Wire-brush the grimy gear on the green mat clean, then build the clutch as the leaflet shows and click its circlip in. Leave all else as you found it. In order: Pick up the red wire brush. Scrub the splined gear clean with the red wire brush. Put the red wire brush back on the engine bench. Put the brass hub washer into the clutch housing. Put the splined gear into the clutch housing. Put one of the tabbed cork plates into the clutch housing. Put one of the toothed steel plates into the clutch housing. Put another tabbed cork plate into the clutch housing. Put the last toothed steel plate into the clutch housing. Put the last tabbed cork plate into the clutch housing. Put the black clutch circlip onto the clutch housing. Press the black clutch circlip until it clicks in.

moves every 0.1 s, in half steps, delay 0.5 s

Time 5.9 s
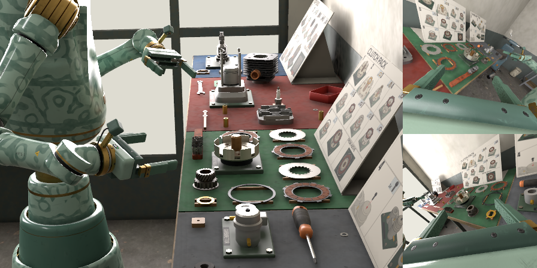C518 R471620591577514563559525423110e372610603 L478614736550527418420477444110e384624792

hold
B500498499
B499493498
B498486495
B498479493
B497472491
B496466489
B495462487
B495458486
B494455485
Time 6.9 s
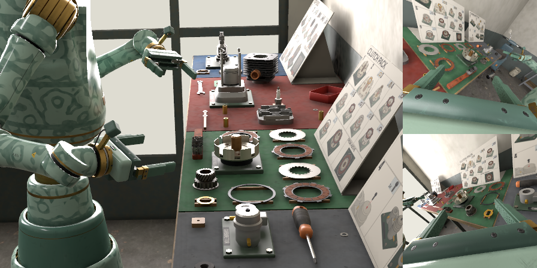C518 R469620585578514562558525422110e371610597 L478614729548527417419477446110e385624786

B494454485
B494454485
B494455485
B495458485
B496461487
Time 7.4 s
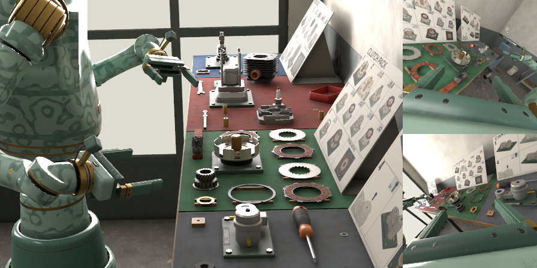C518 R463620560580514558554525419110e366610577 L480614703544527415417477449110e389624765

B496465489
B496471490
B497477492
B498484495
B499491497
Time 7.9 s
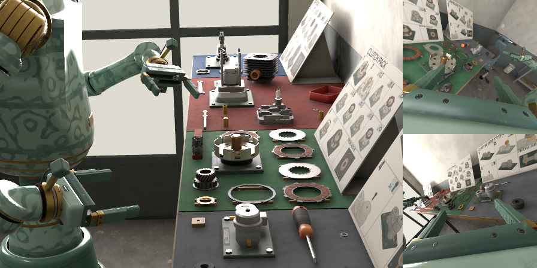C518 R455620532583514553549525417110e359610555 L479614675540528412414477454110e392624742

hold
hold
hold
hold
hold
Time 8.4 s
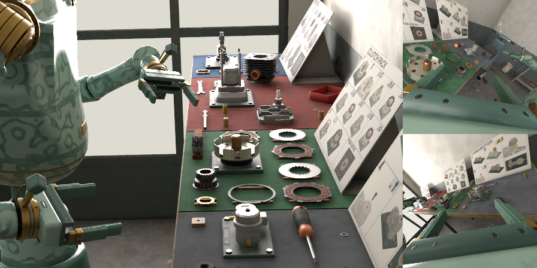C518 R451620520585514551547525415110e355610545 L478614661537528411413477456110e393624731

E507499
E528496
E560492
E594488
E622484
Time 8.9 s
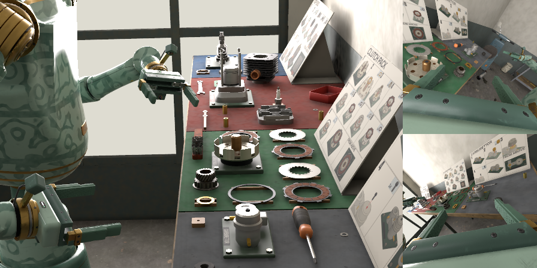C518 R450620520585514551547525415110e355610545 L478614662537527411413477456110e393624730

E639482
E645481
E636482
E616485
E584489
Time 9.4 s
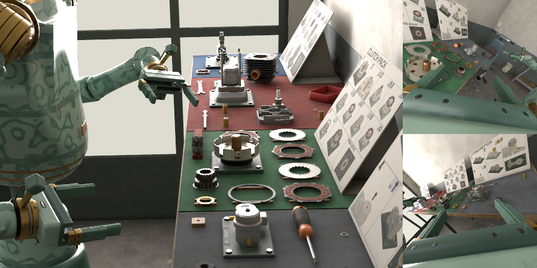C518 R450620520585514551547525415110e355610545 L478614662537527411413477456110e393624731

E549494
hold
hold
hold
hold
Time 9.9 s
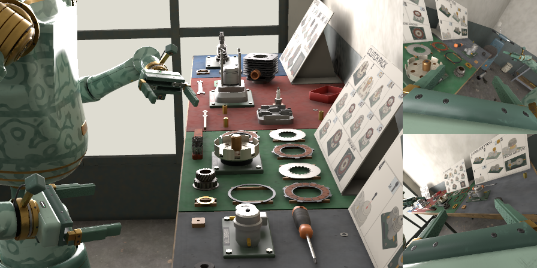C518 R450620520585514551547525415110e355610545 L478614662537527411413477456110e393624731

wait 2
R500502500 L500502500
R500512500e493498491 L500512500e504498527
R500526500e488504486 L500528500e509504548
R500540500e488514486 L500542502e511514550
R500552500e494522489 L500552502500500502500e510518544
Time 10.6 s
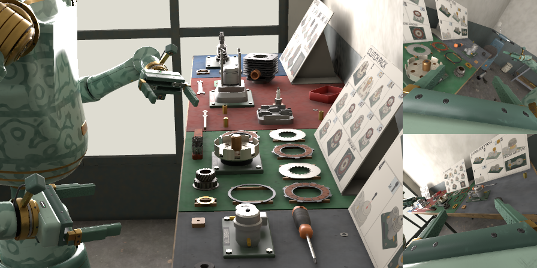C518 R450620520585514551547525415110e355610545 L478614662537527411413477456110e393624731

R500550500e497526493 L500550500e509520536
R500544500e499526496 L500544500e508522527
R500538500500500502500e499528496 L500538500e507524523
R500536500e498528498 L500538500e507524521
R500538500500500500500e500528498 L500538500e509524524
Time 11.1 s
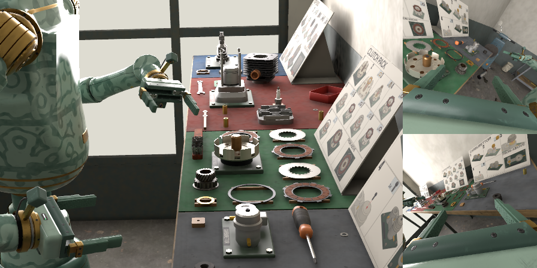C518 R451629520585514551547525415110e353613542 L478623662537528411413477456110e395627740

R498538500e500528498 L498536502e510522526
R498530500e498526498 L498528500e512522526
R500514502500500498500e496514497 L498514500e513510524
L500502500500500498500e508498517
R498498500 Le503494507
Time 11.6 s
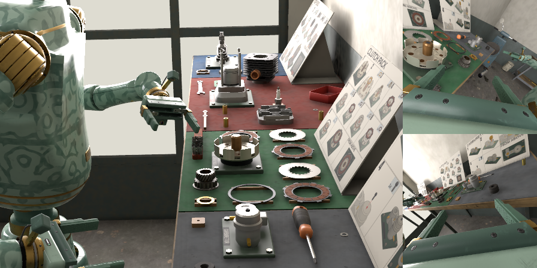C518 R451640520585515551547525415110e353620541 L478635662537528411413477456110e397633747

hold
hold
hold
Re507514509
Re515532522
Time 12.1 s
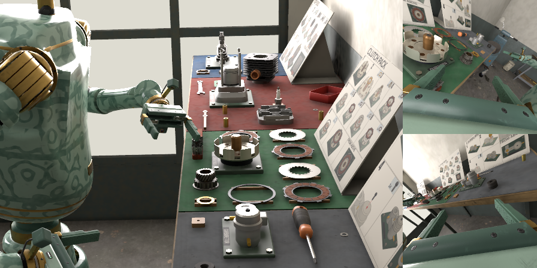C518 R450644520585514551547525415110e352623541 L478638662537528412413478456110e399635752

Re522544530
R503498505500500500460e526542528 L501500504500502500460
R526486528493496505460e519528519 L510496528507510497460
R552470558486492510467e514512502 L520492556513520494467
R564464574484490514500e512504488 L525492573517524492500
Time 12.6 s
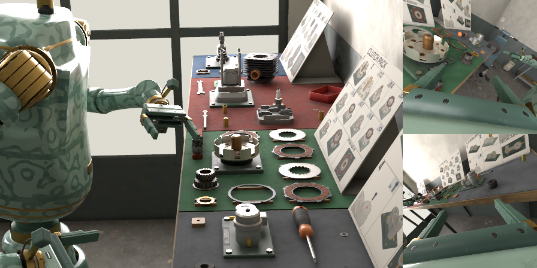C518 R450644520585514551547525415110e354627543 L478638662537528412413478456110e399635752

R565462577482490513500e518500476 L529490575520526491500
R563462576482490513500e525498465 L527488573520526491500
R561464578482490513500 L527488573519526493500
R561464580482490513500 L529488575519526493500
R560466582482490513500 L527488575517526492500
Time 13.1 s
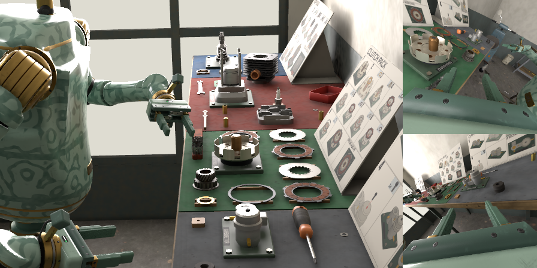C518 R459639530581523554550521416066e359633546 L482637672528534410408484465060e406627759

R558468584482488513500 L526496571517524492500
R556470587482488513500 L523508562515520492500
R551474591481488515500e613468424 L514542539509512495500
R547478594480486515500e631464435 L504574515
R539482587480488515500e635458448 L500560500
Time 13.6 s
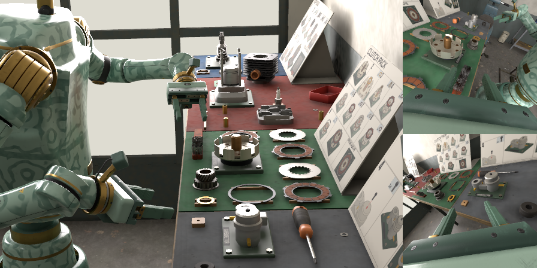C518 R476630551572543555555514418066e369631533 L489634692509548413401496487060e417614768

R532486580482490513500e630446459 L498524498502500500500
R525492577482490513500e627450479
R521496576482488513500e628470507
R520498580482488515500e635488532
R517502590479488517500e639492555
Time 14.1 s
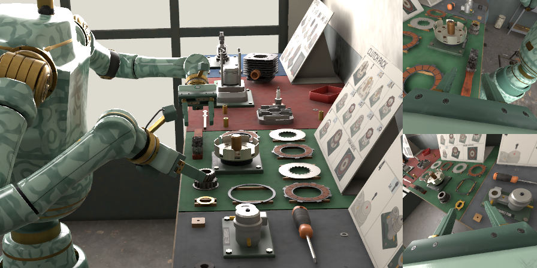C518 R490624575559561553563507422066e400622515 L492644700502553415400499497060e421614767

R513504601477486519500e643486574
R507508604475484518500e633472583
R503512604475484518500e621450581
R501518599477486517500e605440583
R498526593477488517500e585444582
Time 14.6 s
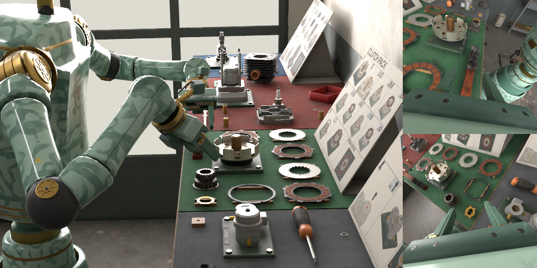C518 R496623596544577546569503428066e436615519 L492645700502554416400499497060e422613767

R497552562486492512500e546474555
R498580526495496505500e504510515
R497568504e488522496
hold
R498504500
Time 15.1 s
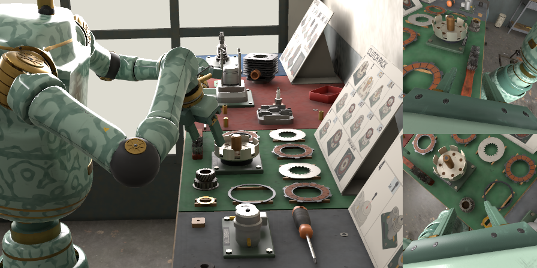C518 R497628623525592531578500437066e467603541 L492645700502554416400499497060e421613767

R498500502
hold
L500498500
hold
R498498498
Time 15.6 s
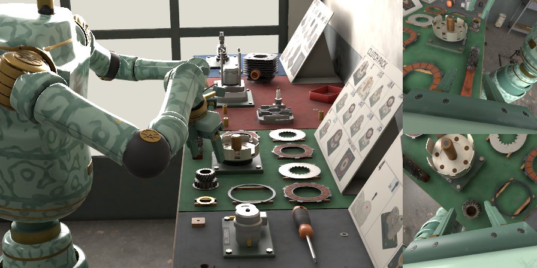C518 R497640627523593529579500438066e467605543 L492645700502554416400500497060e421613767

hold
hold
hold
R495518495 L494516497500506500488
R490538488500500502500 L492534497500510498500
R492550489 L494546497500508498500
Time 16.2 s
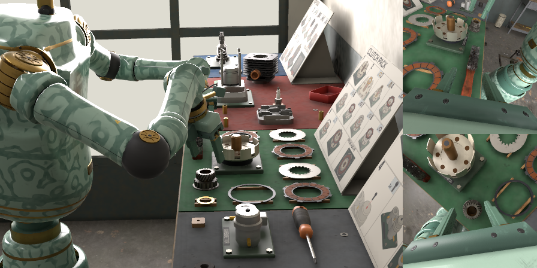C518 R497640627522593529579500438066e467605543 L492645700502554416400499497060e422613767

R497548495 L496544497
R498532500 L498528500
hold
hold
L500500500
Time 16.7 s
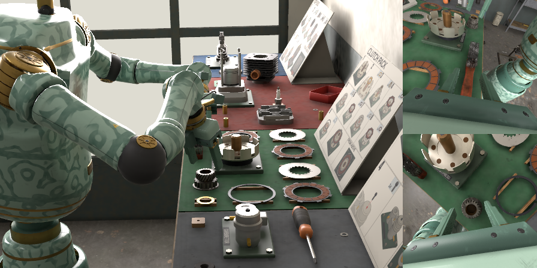C518 R496647625522593529579501438066e464608541 L491651700499554416400500502048e422616765

R500500500500500500464 L500500500500500500462
hold
hold
hold
hold
hold
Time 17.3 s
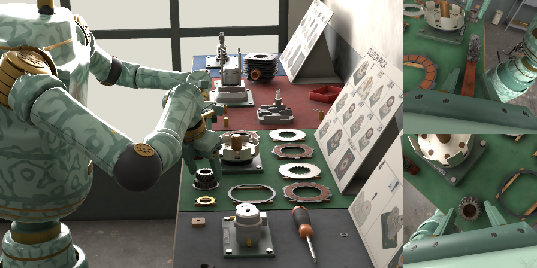C518 R495651625522593529579501438063e463611541 L491655700498554416400500502048e423617765

R500464500 L500464500
R500430500 L504430499500500498500
R499424504503508507500 L511428494498502488500
R499442506506516515500 L522446489493502477500
R503458507509522520500 L532462487493504469500
R505466507509526522500 L537468485491504464500
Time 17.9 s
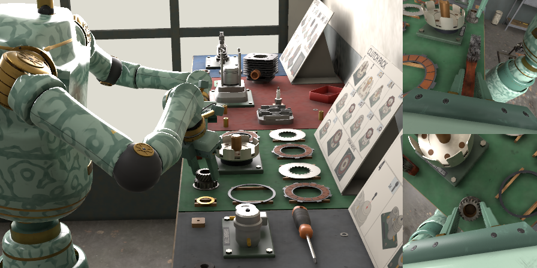C518 R496649625521593529579501438047e464609541 L492652700499554416400500502025e423616765

R503470509509526524500 L537472485491504464500e509524483
R501472508509526524500 L537474485492504462500
R503472509511526524500 L537474485493504463500
R503472509511526524500 L537472483493502463500
R503470509511526524500 L537470485492502462500
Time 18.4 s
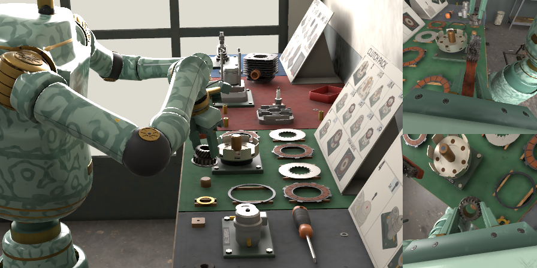C518 R496634626513594531567515427047e468603543 L498638697508550414403522504025e425615765

R503470509509526524500 L537472485492504462500
R503472509509526524500 L537472485491504464500
R505470509511526524500e504512517 L537472485491504464500
R505470509511526524500 L535472485492504462500
R502472510509526524500 L533470483493504463500
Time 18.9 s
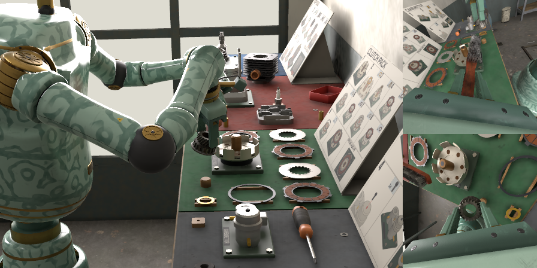C518 R497627629500592538542535416047e469603547 L508631693520539410416554505025e428620761

R502470510509526524500 L528472474493502465500
R503470509511526524500 L520476459492502471500
R505470509511526524500 L506482434495502481500
R505470509511526524500 L493486412
R504470511509526524500 L485488397e516526460
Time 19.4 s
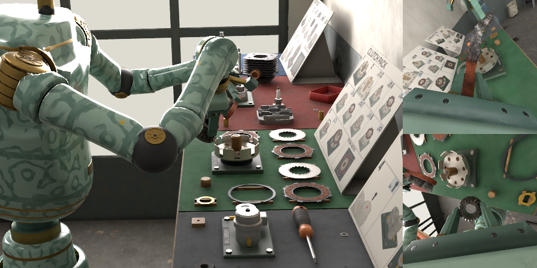C518 R498620631490588547512548413047e471605551 L518624689527525407439579504025e434625754

R505470509509526524500 L481490398e516524458
R505468509511526524500 L485492435
R505470509511524522500 L493496477
R501482508506514513500
hold
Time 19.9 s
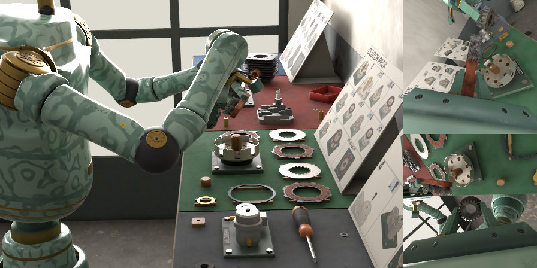C518 R500612634484580558479554419047e471607554 L520620670529518406452588502025e439631745

hold
R498496498500500500500
hold
R500498500
L492494487
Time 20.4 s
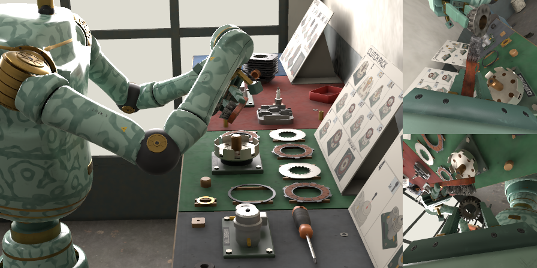C518 R501607636482574565458554427047e471609557 L518619662529517406452588501025e440633742

L478488460
L466482440
L465482434
L473484464
L487490516
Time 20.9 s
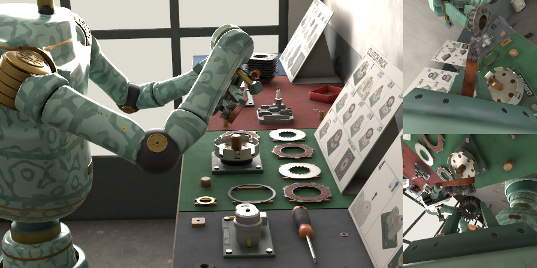C518 R501607636482574565458554427047e471609557 L518619661529518406452587501025e440633742

L498496556
L503498571e477492531
hold
L492494485
L488492444
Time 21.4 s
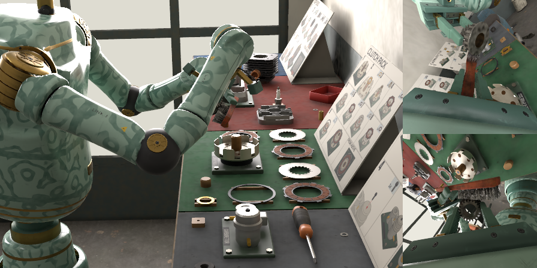C518 R501607635481573565459554427047e471609557 L512616651531519407452588502026e440634740

L486492429
hold
L496496516
L502498557
L503498573
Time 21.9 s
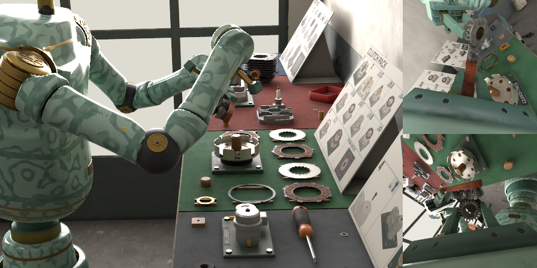C518 R501607636481574565459554427047e471609557 L513616655531519407452588502025e439634742

L498496540
L492494483
L489492442e517516466
L488492429
L490494460
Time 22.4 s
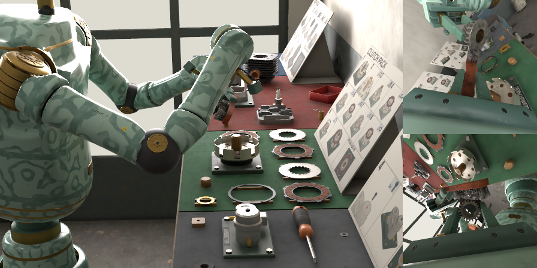C518 R501607636481574565459554427047e471609557 L513616659530519407452588502025e438633744

L496496516
L500498557
L503498571
hold
R503500496 L494494485
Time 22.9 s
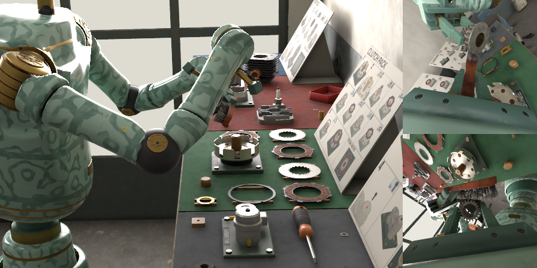C518 R501607635481574565459554427047e471609557 L512616649530519407452588502025e441635739

L490494458
L492494473
L493496493
hold
hold
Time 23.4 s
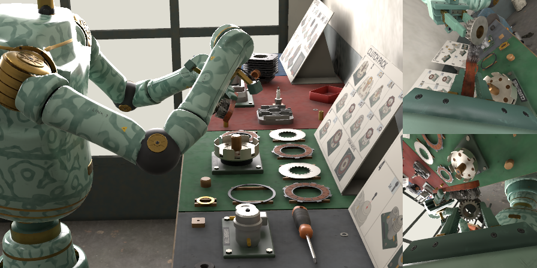C518 R501607636481574565459554427047e471609557 L513616659531519407452587502025e438633744

R502500498505498495500 L493494469
R502500500508494489500 L489494450
R502498500508492487500 L494496487
R500498500508492487500 L500498538e486498514
R500498500508494489500 L504498569e478492527
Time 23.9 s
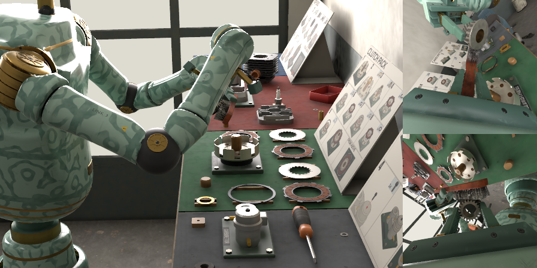C518 R501607636481574565459554427047e471609557 L513616655531519407452588502025e439633742

R502500498505496493500 L503498563
R503500496503498494500 L496498512
R503500496503498496500 L490494458
R501498496500500498500 L488492431
R500498498498502500500 L489494438
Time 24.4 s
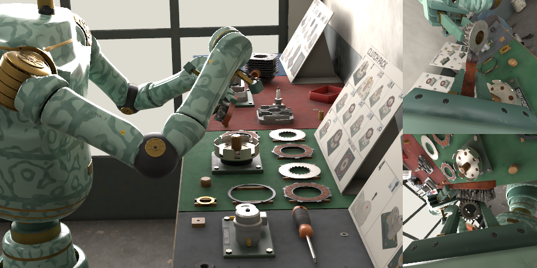C518 R501607636484571569469563429047e470611556 L513616657530518406452588502025e439633743

R500498500497504504500 L494496487
R500498500497506506500 L498498540
R502500500495508507500 L502500567
R502500498493508509500 L503498561
R503500496490510511500 L498496514e496502501
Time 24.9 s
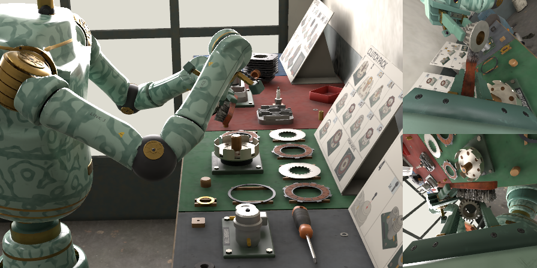C518 R501607635484570569471564429047e469611556 L512616650530518407452587502025e441634740

R503500496490510513500 L492494460
R501498496490510511500 L488492431
R500498498490510511500 L487494437
R500500500492510511500 L494496487
R500500500492510511500 L500498540
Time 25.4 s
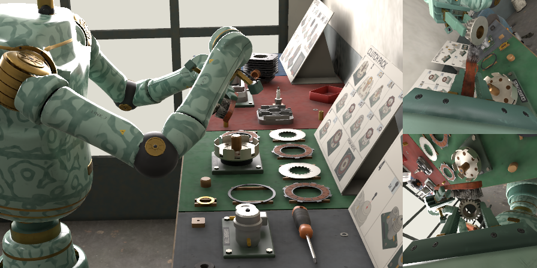C518 R501607636482573567462557427047e471610556 L513616660530519407452587502025e438632745

R500500500493508509500 L502498567
R500500500495506507500 L501496561
R500500498495506503500 L496496512
R501500496498504502500 L492494460
L490492432e520518461
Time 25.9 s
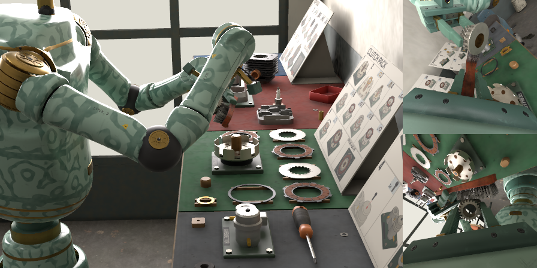C518 R501607635480575562450547427047e472607558 L513616653530519406452587502025e440633742

R502500498500500498500 L489492438
R500498500503498494500 L494494487
R500498500505496493500 L500498538
R500500500505494491500 L502500567
R502500500507492491500 L503498561
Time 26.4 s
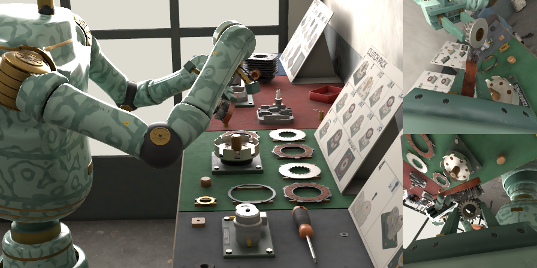C518 R501607635479576561446543428047e473606558 L512616653530519407452587502025e440633742

R502500498508492489500 L496496512
R503498496508492487500e494514499 L491494464
R501498496 L492492460
hold
hold
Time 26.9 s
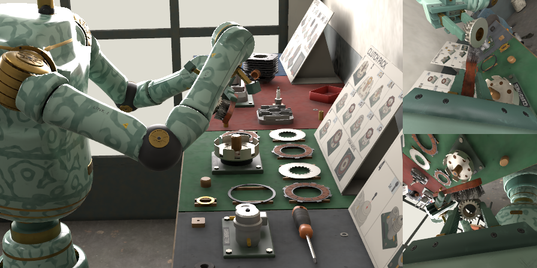C518 R501607636480575563453549427047e472607557 L513616660530519407452588502025e438632745

L494496499
R501498496500500498500 L497498504498502502500
R499496478496492489500 L513506534497502506500
R496494457489484480500 L527516573499502510500
R498492447485480476500 L528516597501500518500
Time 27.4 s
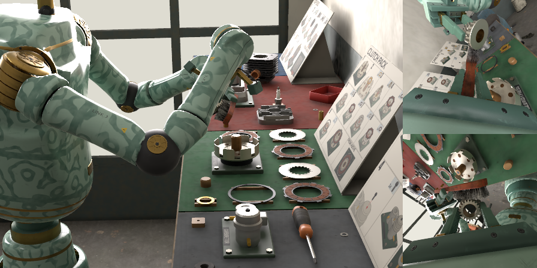C518 R501607635482574565458554427047e471609557 L513616655530519407452588502025e439633743

R502494448485480476500 L519512604504498525500e492468539
R511498453487480476500 L508512594504498527500
R522504461487480476500 L498516581504498529500
R535510469485480476500 L483522558505498531500
R544514474485480476500 L468528538507498533500
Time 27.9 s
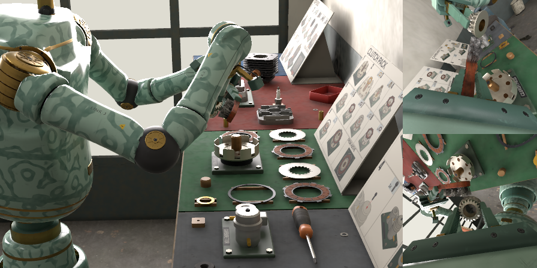C518 R501606628486580558472553420047e471604551 L517619668528520406445583502025e438629748

R550518477487480476500 L460530526505498535500
R554518480487480476500 L458530524505498537500
R556520480485480476500 L458530526505498537500
R555518482486480474500 L458530526505498535500
R555518482488480474500 L458530524505498535500
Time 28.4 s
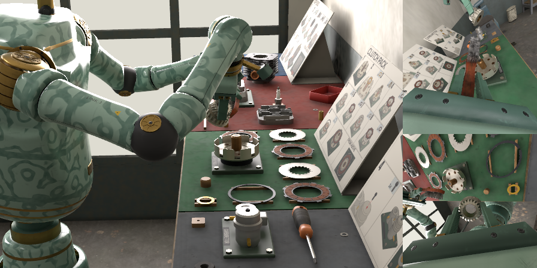C518 R508609618495589545500546411047e471595545 L515624687523531408424565503025e434622757

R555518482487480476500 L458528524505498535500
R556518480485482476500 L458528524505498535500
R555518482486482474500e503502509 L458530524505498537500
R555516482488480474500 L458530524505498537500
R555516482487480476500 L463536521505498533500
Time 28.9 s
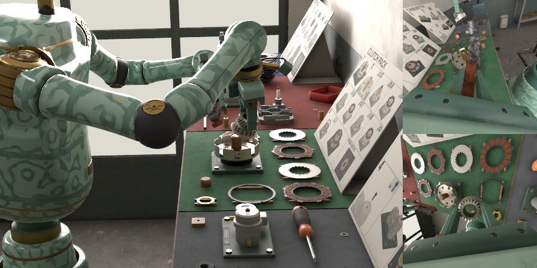C518 R523615613508594534526531409047e473590546 L504632694513541410407536503025e427617763

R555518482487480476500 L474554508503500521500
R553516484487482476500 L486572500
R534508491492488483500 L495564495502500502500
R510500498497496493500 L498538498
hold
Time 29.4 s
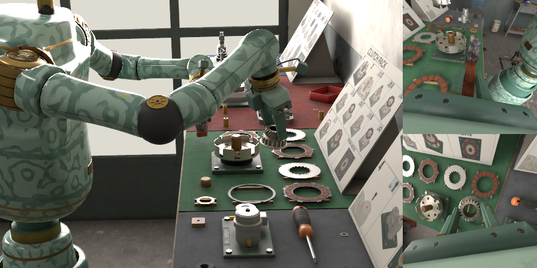C518 R539620608523594525548512413047e474589548 L493641700500547412400504502025e423613767

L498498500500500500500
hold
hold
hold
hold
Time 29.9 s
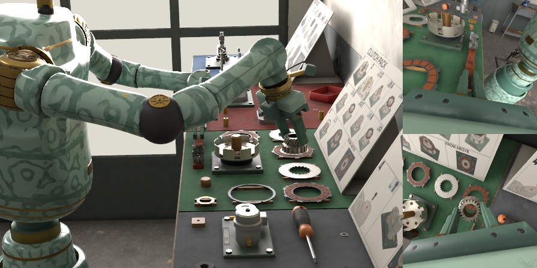C518 R546623605532592522556500417047e474590549 L491651700498546411400500502009e423616765

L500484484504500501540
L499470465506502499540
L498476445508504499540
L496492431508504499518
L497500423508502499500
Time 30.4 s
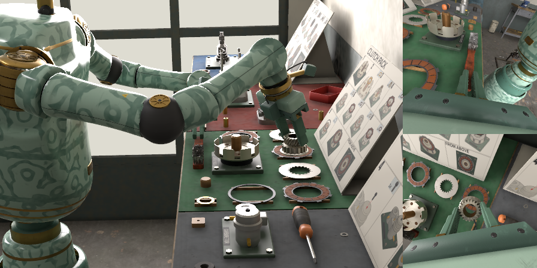C518 R546623606532592522556500417047e474590549 L491651700498546411400500502009e423616765

L499500429510502500500
L499498455
hold
hold
hold
